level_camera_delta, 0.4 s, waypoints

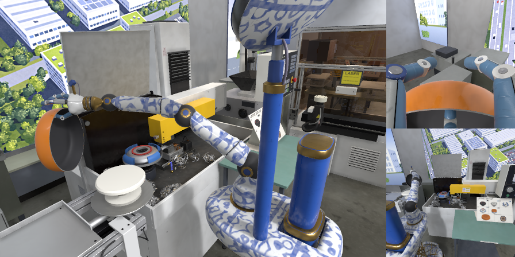R -613 259 945, -100 0 -5, -4 50 87, 48, tips 0 -32 146, 28 16 146, -28 16 146. Base. Camera 947, -1 38 93, 100 4 0

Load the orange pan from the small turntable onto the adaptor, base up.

R500498500500500500485t500501500i500500500m514493495 B515497500
